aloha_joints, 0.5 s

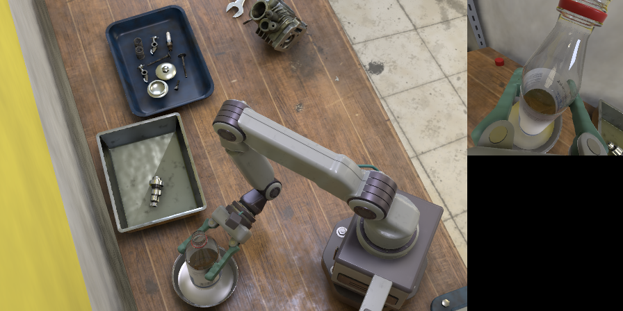R joints -1 69 134 -65 -84 -21, 337 201 145, 33 91 -26, 94 -35 -1, 69. Camera 1 622 1679, 22 -39 -89, -90 -43 -3
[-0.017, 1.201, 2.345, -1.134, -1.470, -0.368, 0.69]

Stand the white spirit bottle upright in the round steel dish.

[-0.018, 1.221, 2.331, -1.131, -1.472, -0.374, 0.66]
